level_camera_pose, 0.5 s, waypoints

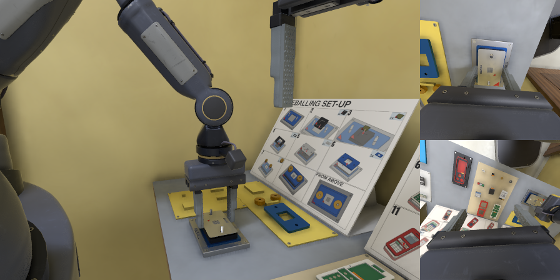R 113 0 191, 0 100 0, -67 0 75, 110. L 6 241 443, 0 100 1, -95 1 -30, 55. Base. Camera 1078, 0 18 98, 100 2 0
R528500298500600500433500575110 L502560361500600501405501470055 B500500500

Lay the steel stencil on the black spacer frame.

L502561361500600501405501470065
